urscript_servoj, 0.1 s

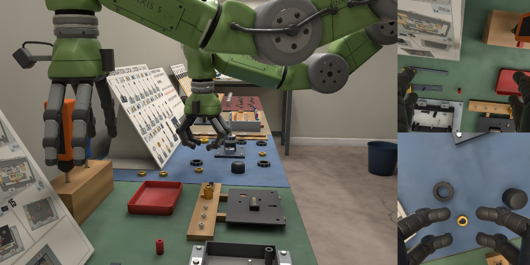R joints -34 -10 46 71 127 138 -30, 414 23 58, 0 -2 -100, -98 -20 1, 29, tips 19 -23 131, 18 22 131, -18 23 131, -18 -22 131. L joints 42 -36 92 59 116 153 -164, 344 436 178, 0 0 -100, 54 -84 0, 126, tips 18 74 147, 18 -74 147, -18 -74 147, -18 74 147. Torso joints 799. Base. Camera -80 744 306, 56 -80 -23, -82 -58 -1
servoj([-0.5952, -0.1693, 0.7949, 1.2440, 2.2083, 2.4066, -0.5279]) # right
rq_move(196) # right
set_thumb([0.019, -0.023, 0.131]) # right
set_index([0.018, 0.022, 0.131]) # right
set_middle([-0.018, 0.023, 0.131]) # right
set_ring([-0.018, -0.022, 0.131]) # right
servoj([0.7337, -0.6204, 1.5997, 1.0240, 2.0163, 2.6714, -2.8546]) # left
rq_move(0) # left
set_thumb([0.018, 0.074, 0.147]) # left
set_index([0.018, -0.074, 0.147]) # left
set_middle([-0.018, -0.074, 0.147]) # left
set_ring([-0.018, 0.074, 0.147]) # left
set_torso([0.799])
set_base([0.000, 0.000, 0.0000])

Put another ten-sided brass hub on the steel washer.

servoj([-0.6522, -0.0776, 0.6654, 1.2327, 2.3033, 2.2938, -0.3179]) # right
rq_move(197) # right
servoj([0.7340, -0.6203, 1.6000, 1.0232, 2.0166, 2.6721, -2.8551]) # left
set_base([0.000, 0.000, -0.0001])
